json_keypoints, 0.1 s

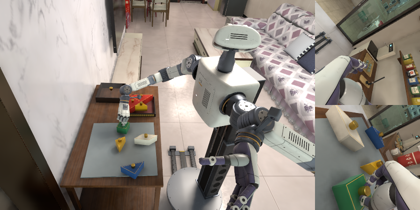R 506 -290 80, 32 6 -94, -1 100 6, 7, tips 15 31 124, 15 61 125, 7 44 70, -10 38 59, -22 39 56. L 400 528 636, 99 11 -7, 13 -92 36, 96, tips 15 12 123, 21 -106 124, 4 -106 125, -13 -107 122, -28 -104 102. Base. Camera 611 708 1048, -25 -73 -63, -96 29 5
{"right": {"points": [467.8, -296.6, 193.4, 506.6, -303.0, 79.3, 506.4, -276.5, 80.8], "thumb": [15.1, 31.0, 124.0], "index": [15.5, 60.9, 125.0], "middle": [6.6, 44.0, 70.2], "ring": [-9.7, 37.8, 58.8], "little": [-21.5, 39.4, 56.1]}, "left": {"points": [281.5, 514.3, 644.4, 408.1, 474.1, 656.3, 392.8, 581.4, 614.8], "thumb": [15.0, 12.0, 123.1], "index": [21.1, -105.6, 124.2], "middle": [3.9, -106.2, 125.3], "ring": [-12.6, -106.9, 121.5], "little": [-28.1, -104.4, 102.2]}, "base": [0.0, 0.0, 0.000]}

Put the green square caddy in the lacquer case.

{"right": {"points": [455.6, -305.9, 215.4, 494.3, -310.1, 101.5, 494.6, -290.1, 102.6], "thumb": [18.8, 59.5, 111.7], "index": [21.2, 33.6, 111.8], "middle": [6.5, 43.9, 70.0], "ring": [-9.8, 37.8, 58.3], "little": [-21.1, 39.4, 56.3]}, "left": {"points": [281.1, 514.4, 644.4, 407.6, 474.2, 656.3, 392.4, 581.5, 614.9]}, "base": [0.0, 0.0, 0.001]}
